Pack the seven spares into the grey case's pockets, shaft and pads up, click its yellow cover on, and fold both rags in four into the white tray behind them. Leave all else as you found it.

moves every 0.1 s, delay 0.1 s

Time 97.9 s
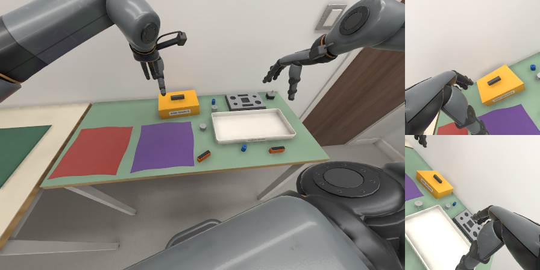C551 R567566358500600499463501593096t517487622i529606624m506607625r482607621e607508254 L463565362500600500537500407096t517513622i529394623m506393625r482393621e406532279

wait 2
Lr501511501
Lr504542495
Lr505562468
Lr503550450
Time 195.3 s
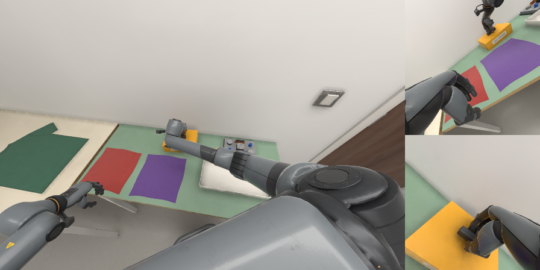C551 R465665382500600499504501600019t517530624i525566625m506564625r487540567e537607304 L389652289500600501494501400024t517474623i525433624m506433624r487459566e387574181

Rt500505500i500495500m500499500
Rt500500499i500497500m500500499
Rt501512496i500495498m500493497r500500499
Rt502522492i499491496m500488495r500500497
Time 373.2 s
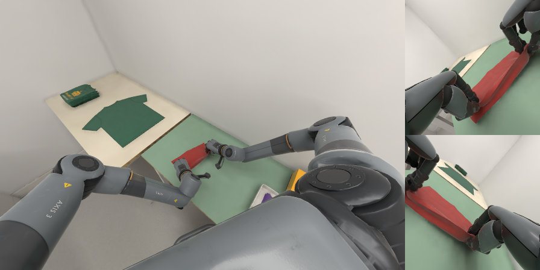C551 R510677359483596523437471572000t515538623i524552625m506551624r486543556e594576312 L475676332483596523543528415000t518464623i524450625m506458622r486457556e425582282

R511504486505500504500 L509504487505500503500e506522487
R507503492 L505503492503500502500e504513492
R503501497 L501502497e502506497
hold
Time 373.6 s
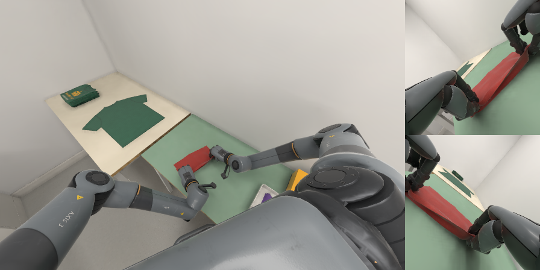C551 R515679353478593530439462569000t515538623i524552625m506551624r486543556e597578308 L480678326479593531542537417000t518464623i524450625m506458622r486457556e428591277

hold
R496494506497500498500 L495495505496500498500e490498498
R492486511494500496500 L492488510492499496500e479494496
R488479516490501493500 L487480516489499493500
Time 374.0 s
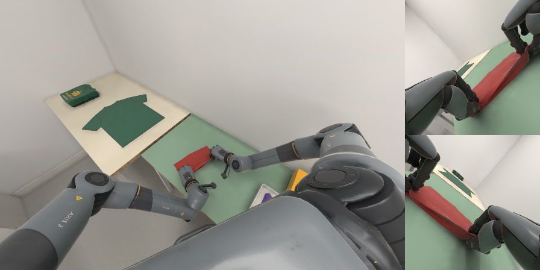C551 R514678353479593528438465570000t515538623i524552625m506551624r486543556e597577308 L479677327480593530543536417000t518464623i524450625m506458622r486457556e426591276

R484474519488501491500 L485474521488499491500
R481471522486500490500 L484470524487499490500
R481471523486500490500e470454534 L483469526486499490500
R479471528489501492500e461453534 L480469531488499492500
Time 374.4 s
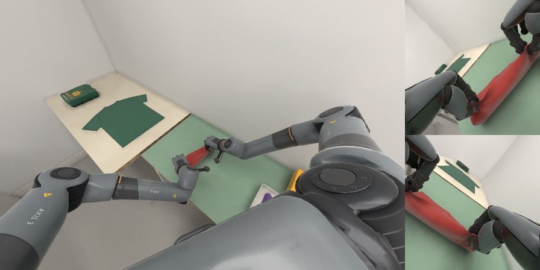C551 R508668361491599512435485575000t515538623i524552625m506551624r486543556e593566316 L474667334491599512547515413000t518463623i524450625m506458622r486457556e414583276

R476472533492501494500e458458528 L477471534492500494500e485472504
R474474537495501496500e458468522 L474475536496500496500e489476503
R473478536 L474479536
R476482532 L477483533499500500500
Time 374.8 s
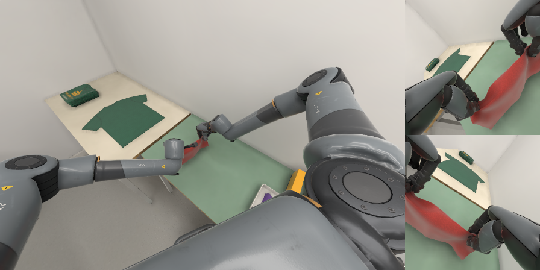C551 R499657374500600499435501576000t515538623i524552625m506551624r486543556e576548328 L464655348501600500548499412000t518463623i524450625m506458622r486457556e407571277

R480485528 L480486528
R485489521 L485489521
R489492514 L489492514
R494495507 L495496507
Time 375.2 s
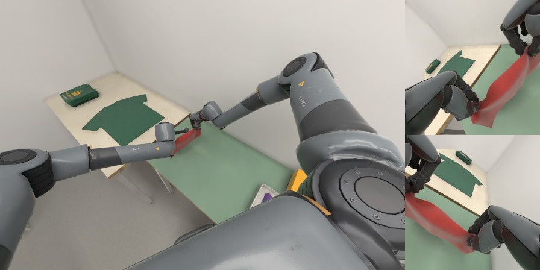C551 R490651386501600498435502576000t515538623i524552625m506551624r486543556e563543332 L456649361501600498548498412000t518463623i524450625m506458622r486457556e407567278

hold
hold
hold
hold
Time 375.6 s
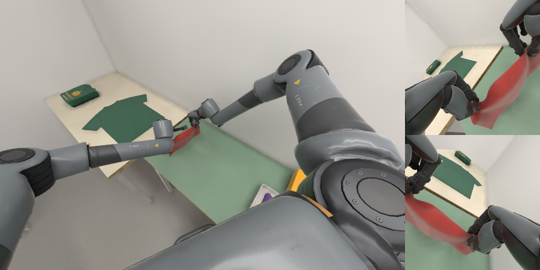C551 R488649388501600499435501576000t515538623i524552625m506551624r486543556e561542332 L454648363501600499548498412000t518463623i524450625m506458622r486457556e407567279

hold
hold
hold
hold
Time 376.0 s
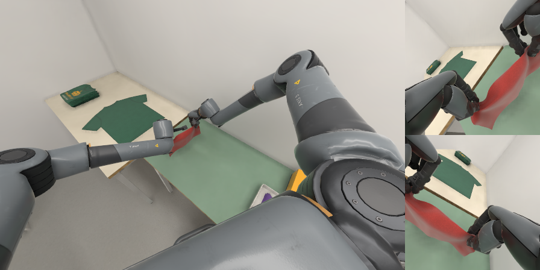C551 R489650388501600499435501576000t515538623i524552625m506551624r486543556e561543332 L454648363501600499548499412000t518463623i524450625m506458622r486457556e407567278

hold
hold
hold
hold
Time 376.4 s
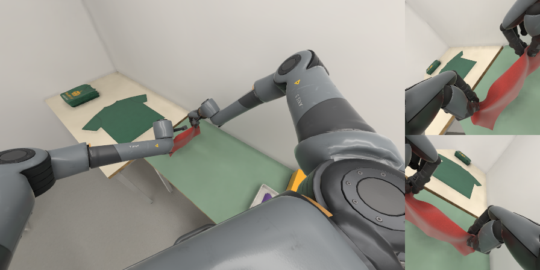C551 R488650388501600499435501576000t515538623i524552625m506551624r486543556e561543332 L454648363501600499548499412000t518463623i524450625m506458622r486457556e407567279

hold
hold
hold
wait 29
R507500490 L506499490e498496500
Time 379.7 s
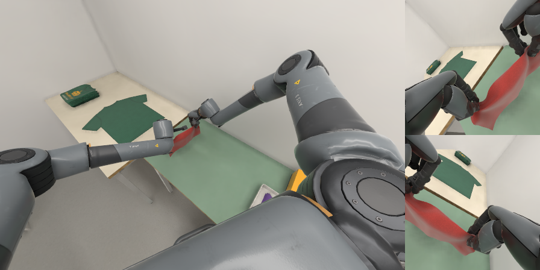C551 R488649388501600499435501576000t515538623i524552625m506551624r486543556e561543332 L454648363501600499548499412000t518463623i524450625m506458622r486457556e407567279

R515501480 L514499480
R523500470 L522499470
R528500463e535496488 L528500462
R530500460e536496485 L530500459e500505498
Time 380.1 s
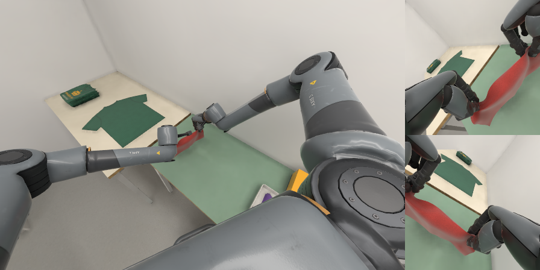C551 R496649378501600499435501576000t515538623i524552625m506551624r486543556e570542330 L461647353501600499548499412000t518463623i524450625m506458622r486457556e406567278

R530501457 L531500458500500500500e502504500
R530501458 L530500458e505507501
R530502459 L530501458500500500500e507510501
R530501459 L530501459e510511502
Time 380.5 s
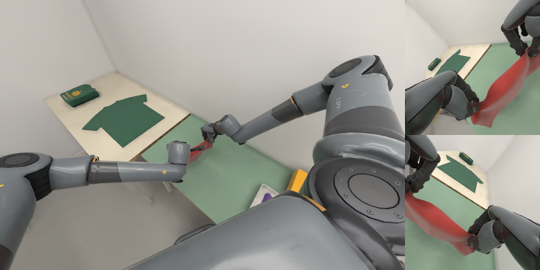C551 R507649363500600499436501577000t515538623i524552625m506551624r486543556e586541322 L473647337501600500548499412000t518463623i524450625m506458622r486457556e406569277

R529501459 L529501460e512512503
R526501463 L527500464e513513503
R522501470e523501476 L522500469e513511503
R517501477e518501480 L516500476e510508502
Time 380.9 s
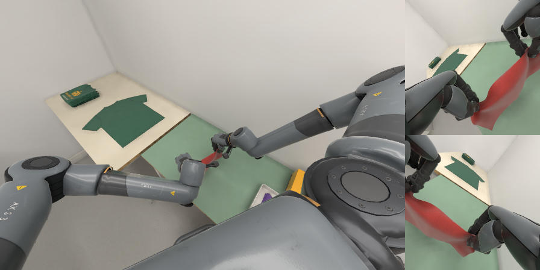C551 R519649345500600499436500577000t515538623i524552625m506551624r486543556e600541312 L485648320501600500548499412000t518463623i524450625m506458622r486457556e411575278

R512501484499500499500e511499487 L511500484e509506502
R505500492 L506501492500500499500
hold
hold
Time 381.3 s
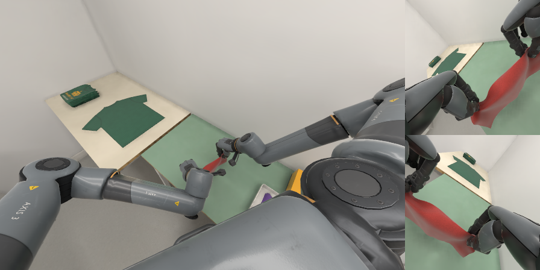C551 R525649338501600499436501577000t515538623i524552625m506551624r486543556e605541306 L491648312502600500548499412000t518463623i524450625m506458622r486457556e414577279

hold
R501500500
R500502501 L500501501
R497510505 L497509505
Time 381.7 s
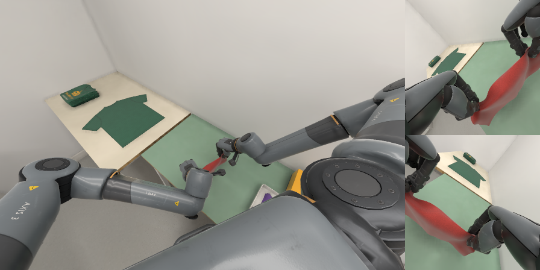C551 R525650338501600498436502577000t515538623i524552625m506551624r486543556e605541305 L491648312502600500548499412000t518463623i524450625m506458622r486457556e414578279

R492519511 L492518511
R485523520 L485523521
R479523528 L479523529499499500500e495498498
R476521532498500499500 L476521532498499499500e494496498
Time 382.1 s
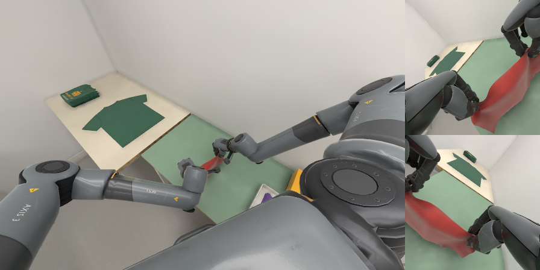C551 R520658345501600498436502576000t515538623i524552625m506551624r486543556e600546312 L486656319502600499549499413000t518463623i524450625m506458622r486457556e413579278

R476520532497500498500 L476520532497500497500e492497497
R479520527495500496500 L479520528495500495500e493499497
R482521523492500494500 L482521524493500494500e495500497
R485521520491500493500 L485521520492500493500
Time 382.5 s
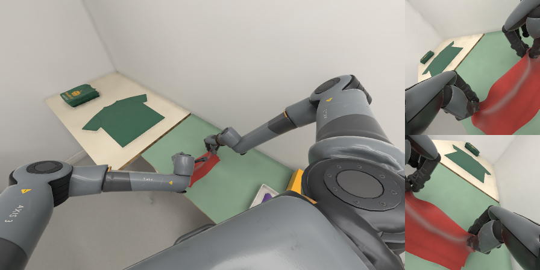C551 R512666356504600493436508576000t515538623i524552625m506551624r486543556e586552323 L478664330505600494549492413000t518463623i524450625m506458622r486457556e411577277

R487521519491500493500 L486520518491500493500
R487520518492500493500 L486519518491500493500
R486517517492500493500e442496512 L487518517492500493500
R489511513494500495500e450497507 L490512513494500495500
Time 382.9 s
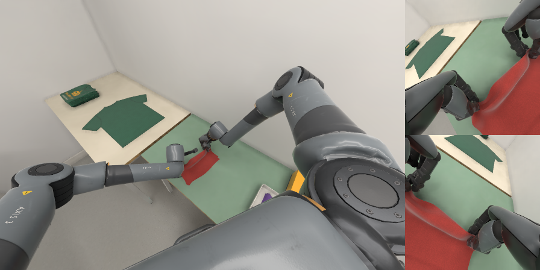C551 R506677365516596477437528573000t515538623i524552625m506551624r486543556e563551332 L471674339516596479547474416000t518463623i524450625m506458622r486457556e411579276

R492505510497500497500e460496503 L493505510496500497500
R494502511498500497500e467497500 L494502508497500498500
R495502511498500497500e472501499 L495503507497500498500
R494503509498500497500e476503498 L494503509498500498500e503498501
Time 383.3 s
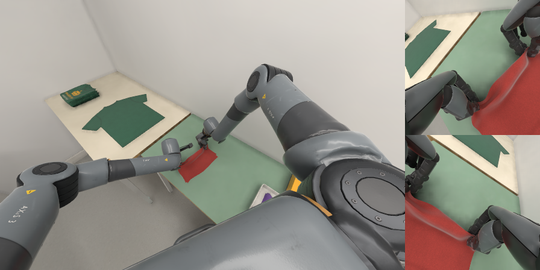C551 R502680370521594472439535571000t515538623i524552625m506551624r486543556e544550334 L468677344521594473545466418000t518463623i524450625m506458622r486457556e413580277

R492504509497500497500e488512498 L492504510497500498500e505500503
R492504508496501497500e503518499 L491503511497500498500e505500504
R497502505e506513500 L495501507498500498500
R500501502499500499500e501506500 L500500502
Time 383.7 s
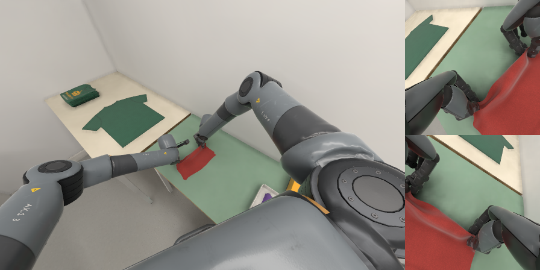C551 R500681373524591467441540570000t515538623i524552625m506551624r486543556e540554333 L465678348524592469544461419000t518463623i524450625m506458622r486457556e416579278

R501500500e500502500
Re499500500
hold
hold
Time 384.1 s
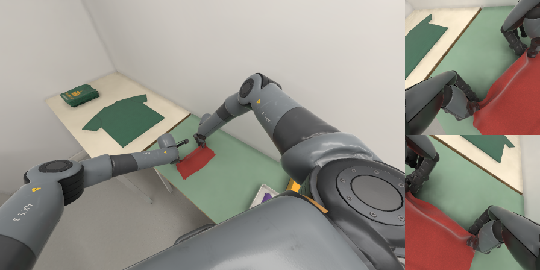C551 R500681374525591467441541569000t515538623i524552625m506551624r486543556e540556333 L465678348525592469543461419000t518463623i524450625m506458622r486457556e415580279

hold
R500499500t506530487 L499499501t502473488
R499499501t504522491i499489495m500493495r500499502 Lt501480492i499511495m500501497r500501502
R498498502t503505498i500503499m500504499r500499505e507503500 L498498502t499496498i500497499m500488501r500501505
R498498502t502492500i501506498m500512500r500500507e509504500 L498498502t498507501i501488500m500480503r500503507
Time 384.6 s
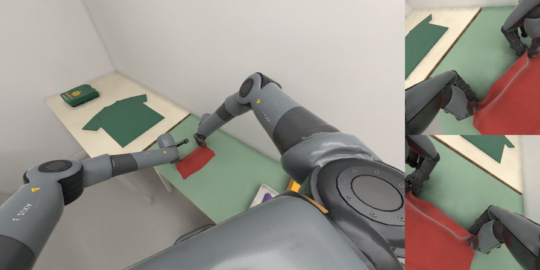C551 R499681374525591467441541569000t515538623i524552625m506551624r486543556e540556333 L465678348525592469544461419000t518463623i524450625m506458622r486457556e415579279

R500497502t502489501i501511500m500512501r500500507e506503501 L499497502t498510501i501487500m500482503r500502507
R500496502501500501500t501488501i501512500m500509501r500499505e506500501 L500496501501500501500i501489500m500488502r500501505
R500492501504500502500t500495500i501507500m500503500r500498503e508490501 L500492500503500503500t500504500i500496499m500496500
R501487500507500504500t500499500i500502500r500499502e515485502 L500487499506500505500m500499500
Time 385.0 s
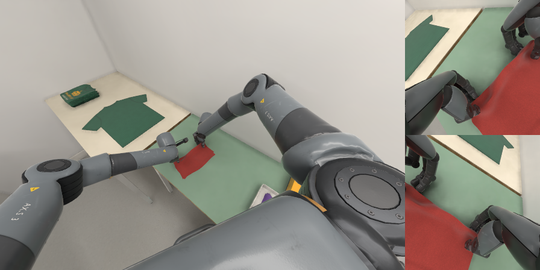C551 R499680375524591468440540569018t517530624i525563625m506565625r487541565e543557333 L464677349524592469544461419018t517470624i525436625m506436625r487460565e415579279

R502484499508500506500m500499500 L501484498508500506500i500501500
R502485494507500507500 L502483497509500506500
R502484494507499507500i500499500 L503483497509501506500
R504484495508496508500 L503484498509504506500
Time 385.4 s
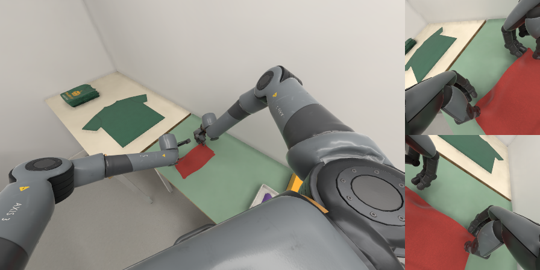C551 R499674374517596478438528573020t517528624i525565625m506565624r487540567e554552333 L464671349516597480547474415019t517471623i525436624m506435625r487460566e412576278

R505484494508491508500t500499500i500501500m500502500 L503485499509508505500t500502500i500498500m500498500
R506489492505487507500t500493500i501507500m500507500 L501491500507512503500t500507500i501492500m500493500
R505496491502483505500t500488500i501512500m500512500 L500498501504514501500t500512500i501488500m500488500
R504500491501481503500 L499501503503515500500e494493499
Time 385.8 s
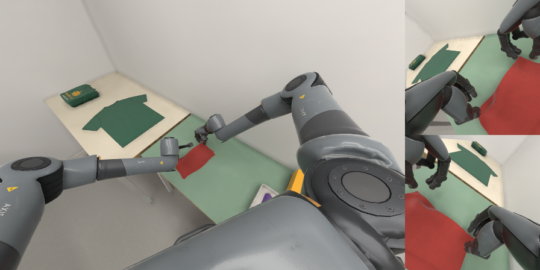C551 R500667372508599489427513567024t517527624i525567625m506567625r487540567e571554330 L465665349508599491538489408024t517473623i525433624m506433625r487460566e407573277

R504501491500482503500 L500501503502516499500
R505500491499482503500 L500501503502516499500i500498500
R505500491500482503500 L500500502502516500500
R504500490500482502500 L500501502502516500500
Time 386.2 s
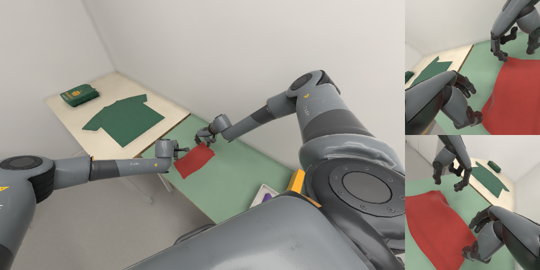C551 R502667368506600492411509544043t517517624i526577625m506577625r487540567e572552329 L465665350506600493515493401043t517483623i526424624m506423625r487460566e405571276

R505500490500482502500 L500501503502516500500
R504500491501482502500 L500501503502516500500
R505501491501482502500 L500501502502516500500e498492501
R504500491500482502500 L500500502502516500500
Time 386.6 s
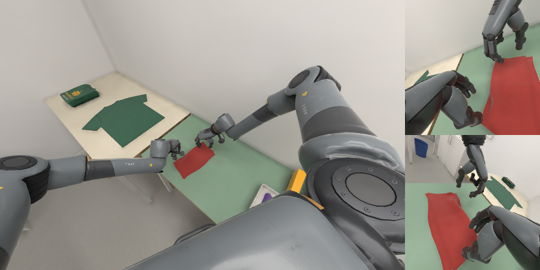C551 R504667364504600495402505518044t517517624i526577625m506577625r487540567e571550330 L465665351504600495491496401044t517483623i526423624m506423625r487460566e404569276

R505500491500481502500 L500500503502516500500
R504500490501481501500e497502501 L500501502502516500500
R504500491501482501500e501504499 L500501502502515500500
R503500490501482501500e503508499 L502500503501515501500
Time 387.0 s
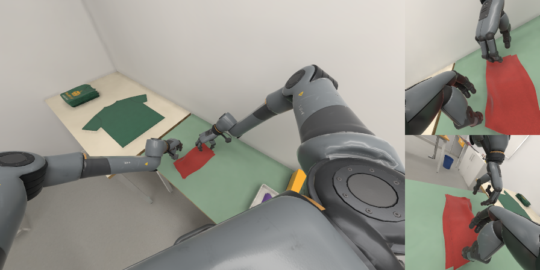C551 R506667360503600497401502490044t517516624i526577625m506577625r487540567e570550330 L465666352503600498467499406044t517483623i526423624m506423625r487460566e404567276

R500500488501482501500e502508499 L506500503501516501500
R495500487500482501500e497506500 L511499505501515500500
R489500484500482501500e493508502 L516500505501514500500
R483500481500482501500 L522501506500514500500
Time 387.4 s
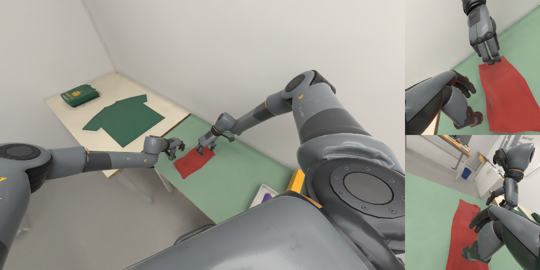C551 R506667355501600499407501463044t517516624i526577625m506577625r487540567e570553330 L467666354501600500446500416044t517483623i526423624m506423625r487460566e407563280

R479500480501482501500 L526502507500513500500
R479505480501483501500 L527505507500512500500
R481509482500486500500 L524510506500510500500
R487513487500490500500 L516513505500507500500
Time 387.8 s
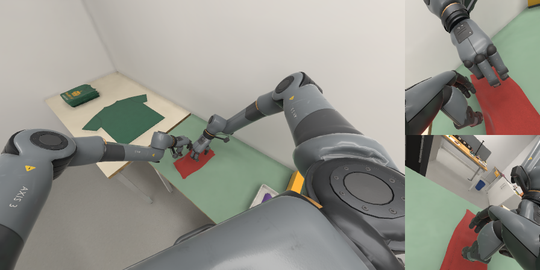C551 R497668346499600501420500440044t517516624i526577625m506577625r487540567e563555332 L478668356501600499430500429044t517483623i526423624m506423625r487460566e419561287

R492516493 L509516502500504500500
R497512497500498500500 L503512501
hold
hold
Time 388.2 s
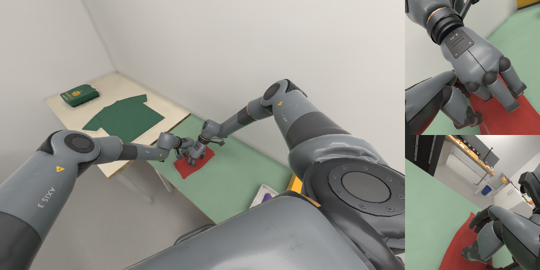C551 R494674343499600500427500432044t517516624i526577625m506577625r487540567e558560332 L483674358501600499425500434044t517483623i526423624m506423625r487460566e427565288

R500500500
hold
R499505505500503500500 L499506505500502500500
R498513512500506500500 L498514512500505500500
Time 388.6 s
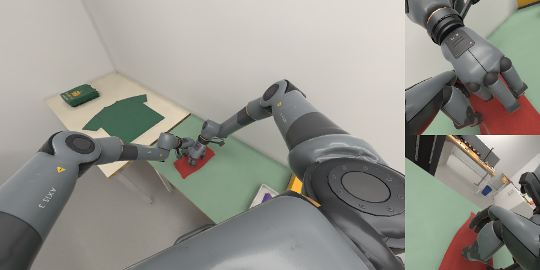C551 R494674343499600501427500432044t517516624i526577625m506577625r487540567e558560332 L483674358501600499425500434044t517483623i526423624m506423625r487460566e427566288

R498516511500505500500 L499515512500504500500
R499513506 L501512506500502500500
R500510501 L500509501
R500507499 L500507499e501512496
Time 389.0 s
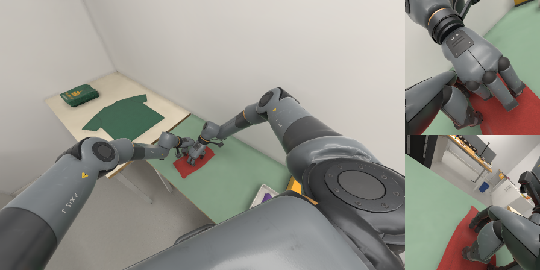C551 R493680346500600500423500437044t517516624i526577625m506577625r487540567e556566331 L482679361501600499422500438044t517483623i526423624m506423625r487460566e435572288

R500505499 L500505499e499510496
R500507499 L499506499e500508497
Rt500501500 L500506500e501506498
Ri500502501m500501500 L500506500
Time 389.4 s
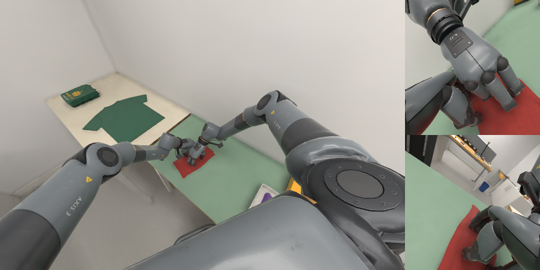C551 R493681348499600501423500437044t517515624i526575624m506576624r487540567e555568332 L482681362501600500422501437043t517483623i526423624m506423624r487460566e435576288

Rt500503500i500503501 Lt500500501
hold
Ri500504501 Li500499501
Rt500506500i500496501m500496501 Lt500495500i500504500m500504500
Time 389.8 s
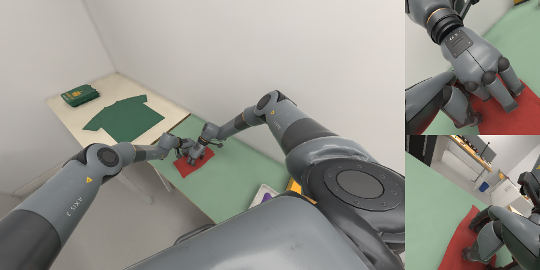C551 R492681348499600501423500437044t517516624i526575624m506577624r487540567e555568332 L482681363501600499422500438043t517483624i526423624m506424624r487460566e435576288

R501505500i500496500m500496500 L499505500i500505500
R501504500t500506500i500495500m500495500 Lt500494500m500505500
Rt500505500i499494500m500495500 Li500505500m500504500
Rt500505500m500495500 Lt500495499i500505500m500504500
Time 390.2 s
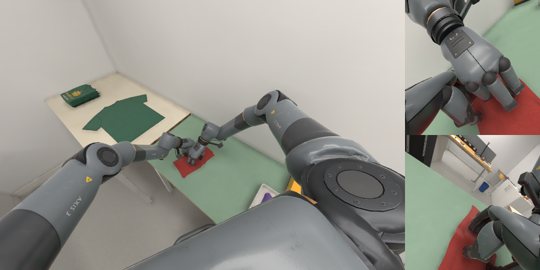C551 R492681347499600501423500437035t517520624i526571625m506572625r487540567e555568331 L482681362501600499422500438036t517480624i526428625m506428624r487460566e436575288

Rt500505500i499494500m500495500 Lt500494499m500504500
Rt500505500i499494500m500495500 Li500505500m500504500
R502505501t500506500i499494500m500495500 Lt500496500m500504500
Rt501506500i499493500m500495500 L499505499i500505500m500504500
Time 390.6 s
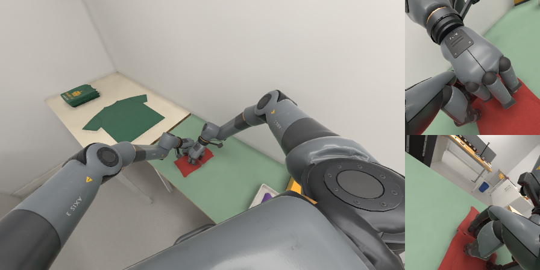C551 R492681347499600501423500437024t516525624i525565625m506565625r487540567e555568331 L482681362501600499422501438027t517476623i525432625m506433624r487460566e435575288

Rt501506500i499493500m500495500 Lt500496500i500505500m500504500
Rt501506500i499493500m500495500 Lt500496500i500505500m500505500
Rt500506500i499493500m500495500 Lt500496500i500505500m500505500
Rt500506500i499492500m500495500 Lt500496500i500505500m500505500
